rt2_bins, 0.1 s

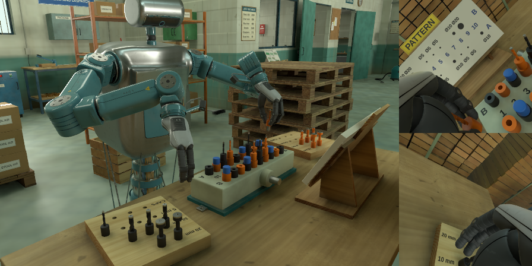R 572 -320 933, 0 0 -100, 79 -61 0, 28, tips 15 25 124, 24 68 125, 7 68 125. L 539 140 970, 0 0 -100, -100 5 0, 11, tips 15 -33 123, 24 -59 125, 6 -59 125. Base. Camera 1075 -812 1238, -65 71 -28, 74 67 -2

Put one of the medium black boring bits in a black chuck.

0 130 114 126 129 128 119 180 128 128 128 128 128 128 128 128 128 128 110 127 128 128 129 255 128 128 128 128 128 128 128 128 128 128 128 128
